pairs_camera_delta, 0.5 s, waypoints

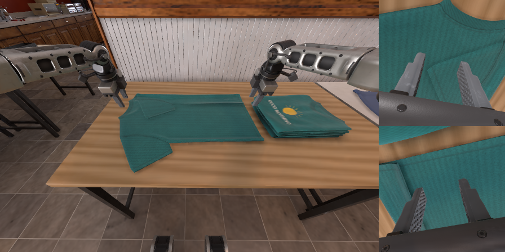R 293 -122 588, 0 54 84, 0 84 -54, 45. L -297 -116 581, 0 54 84, 0 -84 54, 45. Base. Head 0 45. Camera 1253, 0 -71 -71

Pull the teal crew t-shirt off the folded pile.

R: position x=+0 y=+0 z=+0 | L: position x=+0 y=-1 z=+1 rotation rx=-0.3 ry=+0.0 rz=+0.0 | base forward=-84 left=+0 turn_left=+0.0
